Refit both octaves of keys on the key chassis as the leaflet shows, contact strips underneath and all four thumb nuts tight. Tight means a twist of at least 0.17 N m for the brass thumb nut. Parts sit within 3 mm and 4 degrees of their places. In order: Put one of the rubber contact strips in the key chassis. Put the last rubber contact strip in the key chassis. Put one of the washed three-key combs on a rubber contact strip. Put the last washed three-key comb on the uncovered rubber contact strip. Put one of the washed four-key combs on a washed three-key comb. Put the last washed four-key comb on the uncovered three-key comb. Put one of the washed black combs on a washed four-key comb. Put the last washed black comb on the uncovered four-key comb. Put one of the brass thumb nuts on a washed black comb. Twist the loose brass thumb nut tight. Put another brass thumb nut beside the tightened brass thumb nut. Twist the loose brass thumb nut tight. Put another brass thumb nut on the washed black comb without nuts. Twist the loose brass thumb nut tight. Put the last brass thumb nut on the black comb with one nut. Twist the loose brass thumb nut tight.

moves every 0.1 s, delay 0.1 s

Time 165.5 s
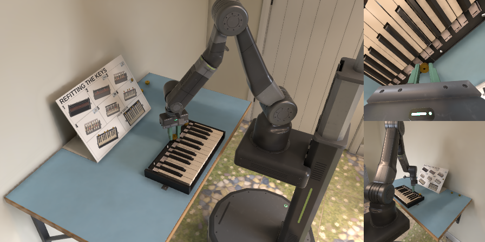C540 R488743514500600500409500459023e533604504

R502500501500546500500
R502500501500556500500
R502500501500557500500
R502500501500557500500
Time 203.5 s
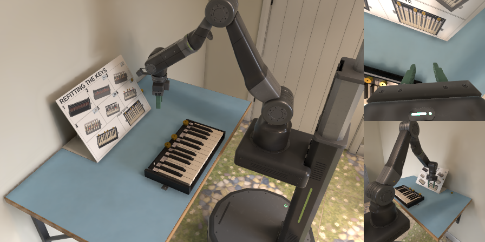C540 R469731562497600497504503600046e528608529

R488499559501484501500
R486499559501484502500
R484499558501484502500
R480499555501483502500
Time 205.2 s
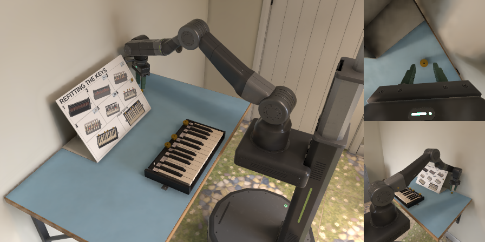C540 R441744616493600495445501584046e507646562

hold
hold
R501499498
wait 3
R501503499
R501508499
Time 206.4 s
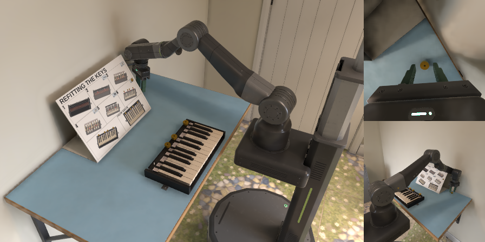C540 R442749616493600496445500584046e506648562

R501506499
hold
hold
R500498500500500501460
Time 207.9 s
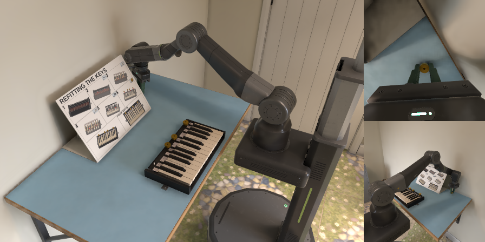C540 R441752616493600495445500584024e506650562

hold
R501491499
R501481500
R501468500
R502461499500499500500
R510459494501494500500
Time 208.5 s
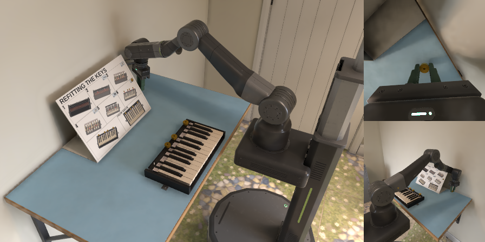C540 R441745616493600496445500584024e507646561

R521465488501488500500
R532478476502478500500
R539491464502470499500
R534497452502467499500
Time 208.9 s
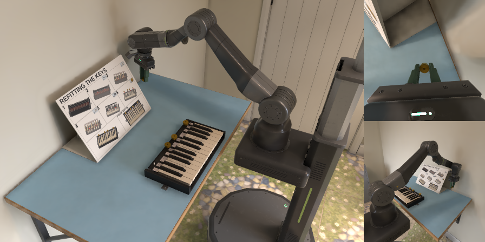C540 R449731611493600496431498572024e515631556

R524499446502466499500
R515499441502466498500
R510499440502468498500
R507499440501469499500
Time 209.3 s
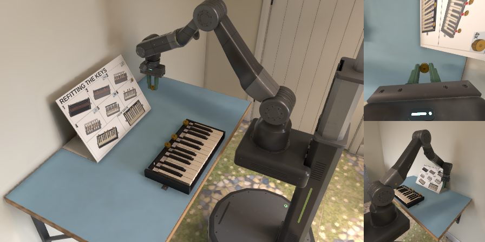C540 R460731589496600497405497530024e521618544

R506499440501469499500
R505499440500469499500
R505499439500469499500
R505500440500469499500
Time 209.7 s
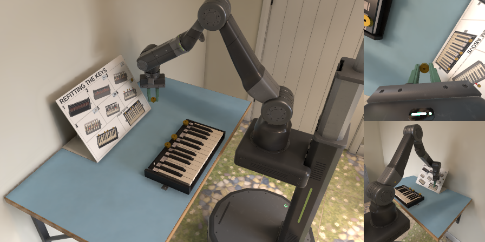C540 R463731563499600498401499484024e524611530

R506499440500469499500
R506499440500469499500
R506499440499469498500
R505499440499469498500
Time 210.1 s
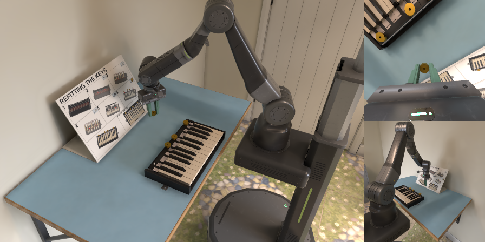C540 R465731537502600499419501441024e526607516

R505499441499469498500
R506499441498469498500
R506499440498469498500
R505499440498469499500
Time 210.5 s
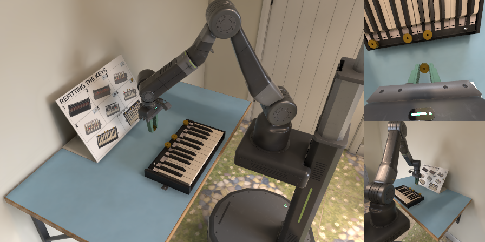C540 R467731512505600500454502411024e528606503

R505500441498470499500
R506503446498472498500
R505506453498475498500
R503509468498483499500
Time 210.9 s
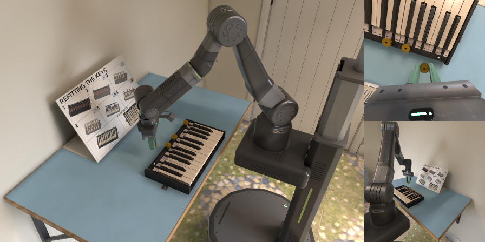C540 R469732487507600501497501400024e530607491

R502511483499491499500
R501508494499496500500
hold
hold
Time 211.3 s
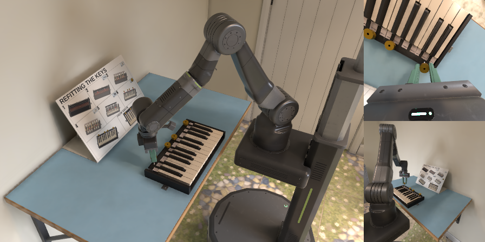C540 R469736477509600501515500401024e528610485

hold
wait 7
R502499501
hold
R501499501
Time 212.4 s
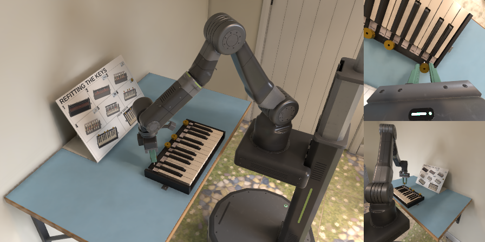C540 R469736477508600501515499401024e528610485

hold
hold
R501504501500501500500
R501508501
R501510501
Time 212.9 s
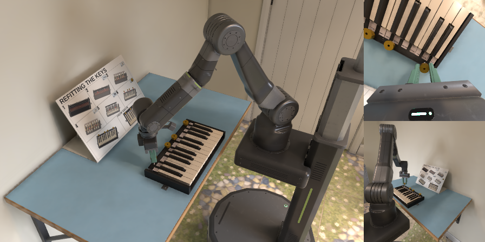C540 R469737477509600501514500401024e527611485

R501509500
R502508500
R502506500
R501503501
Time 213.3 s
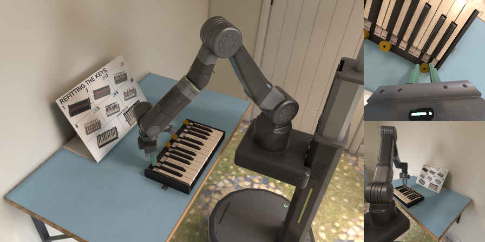C540 R469741477509600501514500401024e525613484

hold
hold
R500500500500525500500
R500500500500550500500
R500500500500560500500
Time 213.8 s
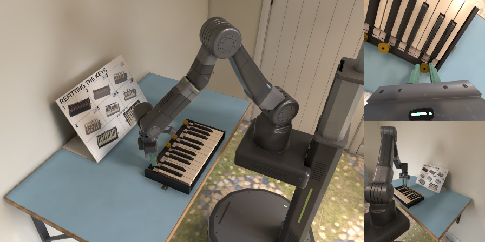C540 R470742477509600500501500400024e524613485

R500500500500561500500
R500500501501561500500
R500500501501561500500
R501500501500561500500
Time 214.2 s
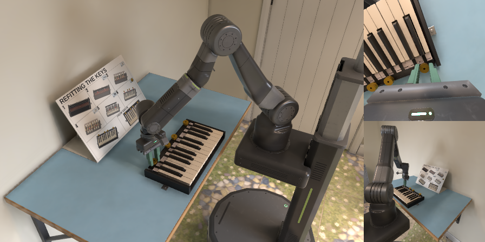C540 R469742477506600493423500437024e525612487

R501500501500561500500
R501500501500561500500
R501500501501561500500
R501500501501561500500
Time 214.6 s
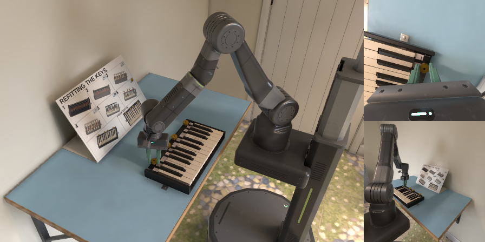C540 R469742477498600491402500521024e527610487

R501500501500560500500
R501500501500560500500
R501500501500561500500
R501500501500561500500
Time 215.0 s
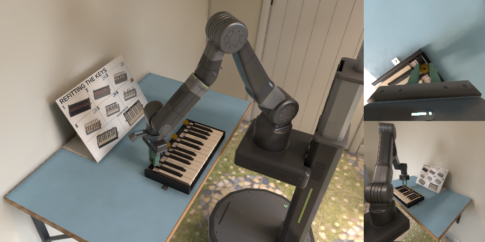C540 R469742477492600497455500589024e529609485

R501500501500561500500
R502500501500561500500
R502500500500561500500
R502500500500561500500
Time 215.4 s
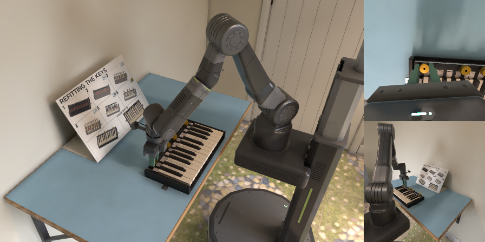C540 R469742477492600504542500591024e529610483

R501500500500561500500
R501500500500561500500
R501500500500561500500
R501499500500561501500
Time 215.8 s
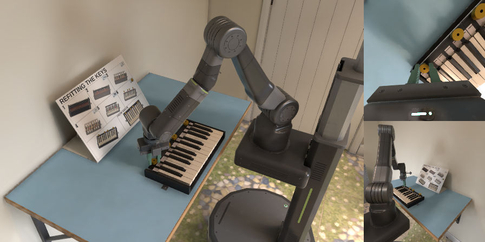C540 R469742478498600509597499524024e527612482

R501499500500561501500
R501499500500561501500
R501500500500557501514
R501500500500536501508
